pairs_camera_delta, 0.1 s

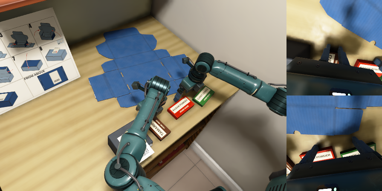R 191 -10 959, -18 53 83, 76 -46 46, 110. L 15 82 865, -18 53 83, 76 -46 45, 26. Base. Camera 758, 13 -58 -80

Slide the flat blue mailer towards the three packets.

R: position x=+16 y=+15 z=-8 rotation rx=-0.1 ry=+0.0 rz=+0.0 | L: position x=+11 y=+12 z=-6 rotation rx=-0.2 ry=+0.3 rz=-0.3 | base forward=+0 left=+0 turn_left=+0.0
